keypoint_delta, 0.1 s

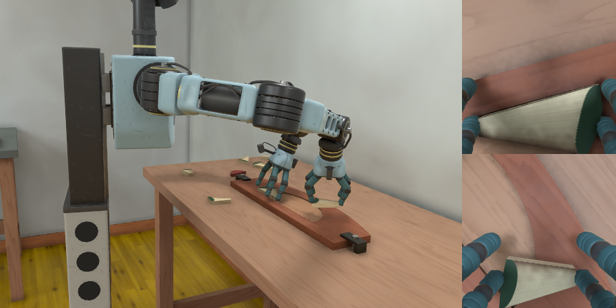R 279 377 1156, 6 94 34, 98 1 -21, 62, tips 19 -39 131, 19 39 131, -19 39 131, -19 -40 131. L 131 412 1315, -37 93 -7, -18 1 98, 102, tips 19 59 131, 19 -59 131, -19 -60 131, -19 60 131. Base. Camera 453, 1 22 97, 100 -3 0

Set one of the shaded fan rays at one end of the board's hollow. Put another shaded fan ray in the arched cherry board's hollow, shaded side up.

R500500500496500501504500499t500500500i500500500m500489499r500511499 L499501501500500504501499495t500501500i500500500m500512502r500488502 B500500500
